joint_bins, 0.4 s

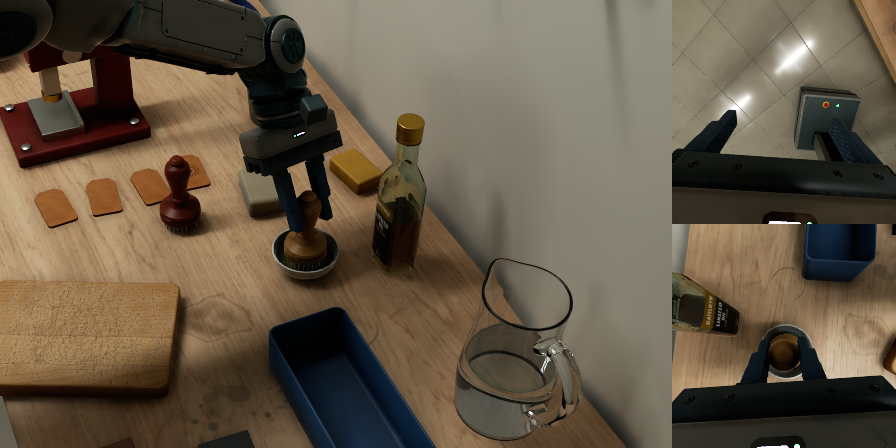R joints -60 133 57 -56 65 113, 542 -774 90, -28 -38 -88, -81 59 0, 31. L joints -19 144 122 130 -47 26, 451 377 193, 0 0 -100, 0 -100 0, 110. Torso joints 712. Camera -313 -1050 903, 71 20 -68, 32 -95 5

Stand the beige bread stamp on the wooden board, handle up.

185 108 187 85 154 180 0 128 128 128 128 128 128 255 128
